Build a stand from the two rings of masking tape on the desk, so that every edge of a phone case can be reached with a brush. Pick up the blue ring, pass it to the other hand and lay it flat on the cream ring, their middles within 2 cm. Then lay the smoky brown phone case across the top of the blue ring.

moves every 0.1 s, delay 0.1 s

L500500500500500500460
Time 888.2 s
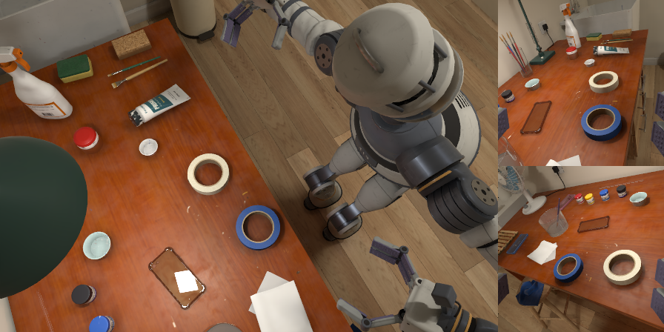C568 R499642380472545415423542548120e514678455 L545654265421529554561525575120e649670240

L497505504500501499460
L492513510499502497460
L486522517498504494500
L481529522498505491500
L479534526497505490460
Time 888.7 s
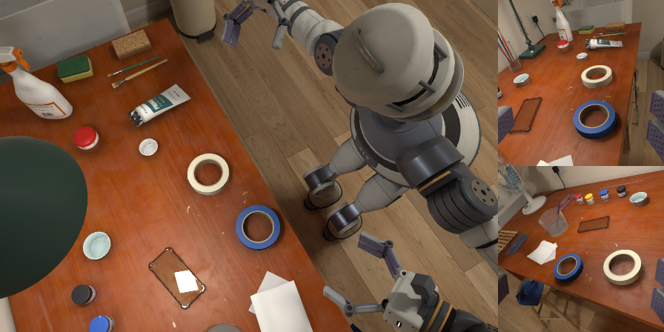C568 R499642380472545415423542548120e514678455 L539662271427536558567521572092e644667236

L478537528497506490460
L478537528497506490471
L477537528497506489500
L477537528497506489500
L477537528497506490500
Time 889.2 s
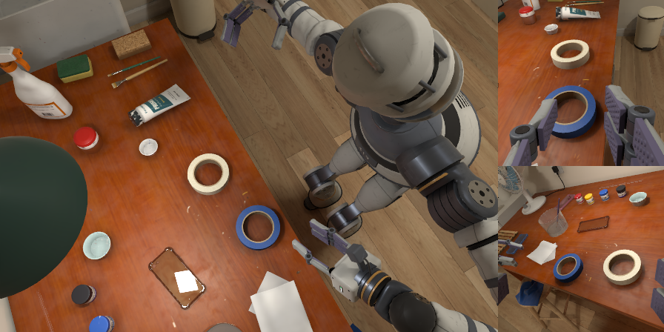C568 R499642380472545415423542548120e514678455 L526684288444553564579509561044e623661228

L478536527497506490500
L479534525497505491500
L483528521497504492500
L488520515498503494500
L493511508499501497500
